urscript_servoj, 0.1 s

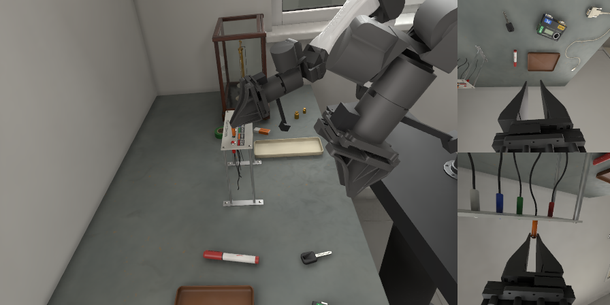R joints 25 4 123 -22 103 4, 520 -126 1019, 95 19 -25, -20 98 0, 12. L joints 15 -4 84 71 97 13, 367 230 1090, 50 0 -87, 0 100 -1, 25. Camera 554 592 1445, -1 -81 -58, -99 9 -11
servoj([0.4335, 0.0669, 2.1529, -0.3878, 1.7969, 0.0615]) # right
rq_move(215) # right
servoj([0.2590, -0.0657, 1.4663, 1.2339, 1.6941, 0.2324]) # left
rq_move(170) # left

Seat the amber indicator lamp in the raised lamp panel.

servoj([0.4335, 0.0738, 2.1685, -0.4169, 1.7969, 0.0589]) # right
rq_move(224) # right
